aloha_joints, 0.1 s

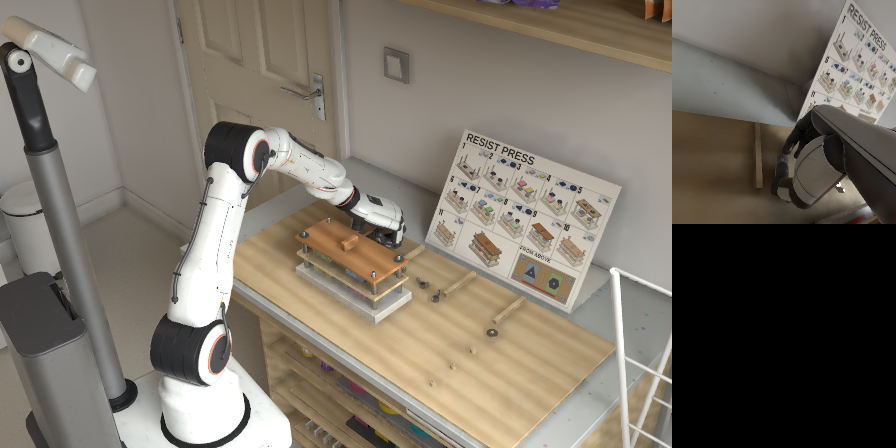R joints -31 34 97 -64 39 85, 685 272 7, 2 5 -100, 93 -36 0, 5, tips 24 47 155, 25 85 157, 9 62 105, -14 57 93, -31 55 84. Torso joints 495. Base. Camera -289 -1033 1185, 45 69 -56, 82 -58 -5
[-0.533, 0.589, 1.701, -1.117, 0.685, 1.485, 0.04, 0.024, 0.047, 0.155, 0.025, 0.085, 0.157, 0.009, 0.062, 0.105, -0.014, 0.057, 0.093, -0.031, 0.055, 0.084, 0.495, 0.000, 0.000, 0.000]

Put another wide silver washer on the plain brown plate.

[-0.534, 0.590, 1.702, -1.115, 0.686, 1.481, 0.00, 0.025, 0.049, 0.153, 0.026, 0.081, 0.155, 0.009, 0.062, 0.104, -0.014, 0.057, 0.093, -0.030, 0.056, 0.084, 0.495, 0.000, 0.000, 0.000]
